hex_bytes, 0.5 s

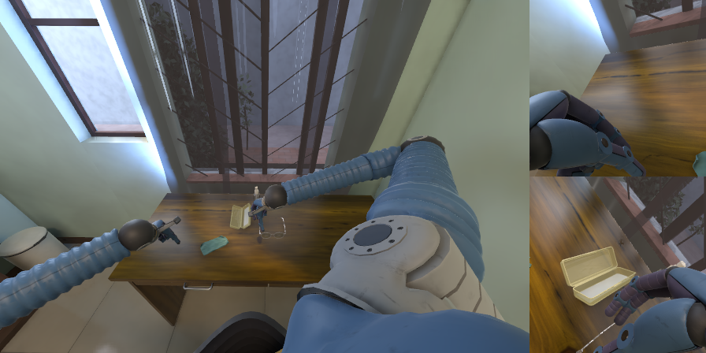R -25 649 536, -6 99 -10, -41 7 91, 62, tips 15 -2 142, 24 75 142, 6 75 142, -9 32 70. L -365 635 434, 27 95 17, 65 -4 -76, 4, tips 17 -29 144, 15 -60 142, 6 -34 81, -9 -32 71. Camera 766, 0 59 81, 100 0 0

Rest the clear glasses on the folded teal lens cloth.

60A6F38A37B076DBCBBF77FC8E381C80077A80180077980180080080067E75571974874AA81F5C800800800800800800800800800800800800
